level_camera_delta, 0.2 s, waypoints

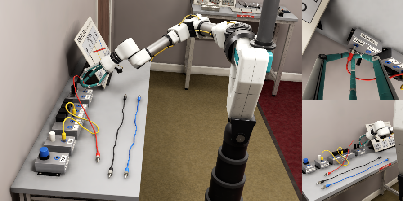R -275 802 1618, -73 68 3, -5 -2 -100, 8, tips 0 -20 199, 5 3 198, -3 4 198. Base. Camera 894, 3 47 88, 100 -7 0

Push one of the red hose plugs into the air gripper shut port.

R497506500499500501492t500509498i488493495m509493496 B500500500
